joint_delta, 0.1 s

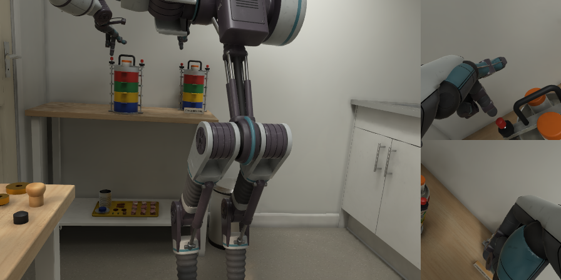R joints 126 33 -85 124 -114 90 -97, 617 32 1129, -1 -1 -100, 99 13 -1, 0, tips 29 53 100, 26 59 153, 8 54 93. L joints -15 103 36 123 47 -36 60, 711 368 1072, 34 -5 -94, -93 15 -35, 0, tips 82 -107 104, 24 -68 156, 9 -55 93. Torso joints 443. Base. Camera -1094 407 1023, 93 -30 -20, -29 -95 7

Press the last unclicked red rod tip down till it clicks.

Rt500501500i500501500m500500500 L512509493496539492478500t453556492i498499499m500500500 B500500500
